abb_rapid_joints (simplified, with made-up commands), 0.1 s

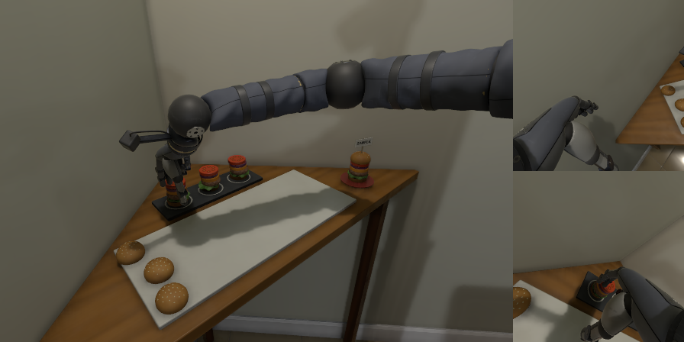R joints 80 25 -88 72 -135 79 -98, 696 -170 96, 0 -1 -100, 87 -50 1, 85, tips 15 -3 124, 24 97 125, 6 97 125, -10 40 66, -21 39 59. L joints 82 45 -52 101 61 -98 44, 586 229 325, 0 0 -100, -100 0 0, 96, tips 15 12 123, 21 -106 124, 4 -106 125, -13 -107 122, -28 -104 102. Torso joints 753. Camera 292 272 443, 36 -80 -47, -91 -40 -1
T_ROB_R: MoveAbsJ [79.6,24.5,-87.5,71.7,-135.5,78.7,-97.6], v10, fine, tool0;
T_ROB_R: g_MoveTo 85.0;
T_ROB_R: Set_thumb [14.7,-3.4,124.2];
T_ROB_R: Set_index [23.5,96.6,125.3];
T_ROB_R: Set_middle [6.2,96.6,125.4];
T_ROB_R: Set_ring [-10.1,39.9,65.9];
T_ROB_R: Set_little [-21.0,39.2,59.2];
T_ROB_L: MoveAbsJ [82.5,44.6,-52.4,101.2,60.9,-98.1,44.1], v10, fine, tool0;
T_ROB_L: g_MoveTo 96.0;
T_ROB_L: Set_thumb [15.1,12.0,123.1];
T_ROB_L: Set_index [21.1,-105.6,124.2];
T_ROB_L: Set_middle [4.0,-106.2,125.3];
T_ROB_L: Set_ring [-12.5,-106.9,121.5];
T_ROB_L: Set_little [-28.1,-104.4,102.2];
Set_torso [752.8];

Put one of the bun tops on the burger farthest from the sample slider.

T_ROB_R: MoveAbsJ [79.6,16.0,-88.2,64.9,-136.0,79.3,-95.8], v400, fine, tool0;
T_ROB_R: g_MoveTo 85.2;
T_ROB_R: Set_thumb [14.9,-3.2,123.9];
T_ROB_R: Set_index [23.4,96.0,125.2];
T_ROB_R: Set_middle [6.2,96.8,125.4];
T_ROB_R: Set_ring [-10.2,39.8,65.9];
T_ROB_R: Set_little [-21.3,39.3,58.6];
T_ROB_L: MoveAbsJ [82.4,44.7,-52.4,101.2,61.0,-98.0,44.1], v10, fine, tool0;
